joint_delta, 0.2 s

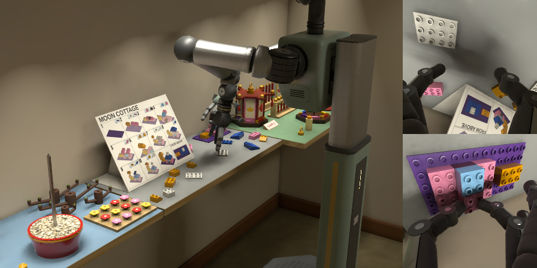R joints 82 43 -101 85 -50 9 43, 609 -165 834, 13 43 -89, -3 90 43, 14, tips 0 -14 143, 23 78 145, 0 18 147, -23 77 145. L joints 99 21 -119 124 -72 -13 138, 408 119 848, 14 11 -98, -62 78 0, 69, tips 0 44 145, 23 -102 129, 0 -42 147, -23 -96 135. Torso joints 725. Base. Camera -750 1889 1603, 54 -78 -32, -82 -57 0

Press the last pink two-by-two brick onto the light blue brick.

R485500500485515514488486t500526486i500501500m500455470r500501500 L501500500497500503497501t500500500i500500500m500500500r500495496 T499 B500500500
